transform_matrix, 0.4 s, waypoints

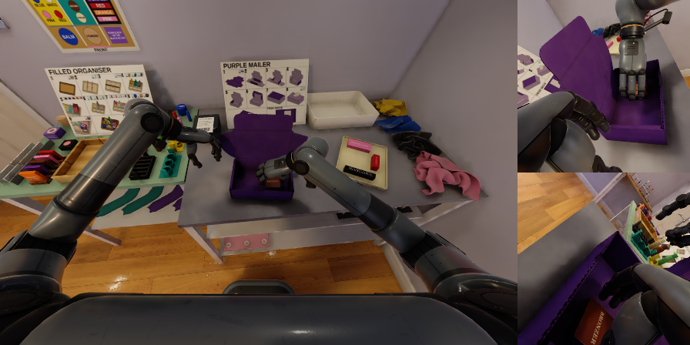R 507 -54 37, 23 0 -97, 2 100 0, 64, tips 17 6 124, 27 86 125, 6 87 125, -16 87 121. L 514 173 150, -14 -9 -99, -55 84 0, 47, tips 17 -15 123, 26 -78 124, 6 -79 125, -15 -79 121. Base. Head 0 53. Camera 125 0 591, 61 0 -80, 0 -100 0
right matrix: -0.972 0.016 0.234 0.507 0.017 1.000 0.001 -0.054 -0.234 0.005 -0.972 0.037; gripper: 0.064; thumb: 0.017 0.006 0.124; index: 0.027 0.086 0.125; middle: 0.006 0.087 0.125; ring: -0.016 0.087 0.121
left matrix: -0.823 -0.549 -0.145 0.514 -0.541 0.836 -0.092 0.173 0.172 0.003 -0.985 0.150; gripper: 0.047; thumb: 0.017 -0.015 0.123; index: 0.026 -0.078 0.124; middle: 0.006 -0.079 0.125; ring: -0.015 -0.079 0.121
base: 0.000 0.000 0.000
head: 0.000 0.919

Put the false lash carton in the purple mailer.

right matrix: -0.972 0.061 0.228 0.503 0.061 0.998 -0.010 -0.088 -0.228 0.004 -0.974 0.111; thumb: 0.016 0.007 0.124; index: 0.027 0.087 0.125
left matrix: -0.823 -0.549 -0.144 0.514 -0.541 0.836 -0.092 0.173 0.171 0.002 -0.985 0.150
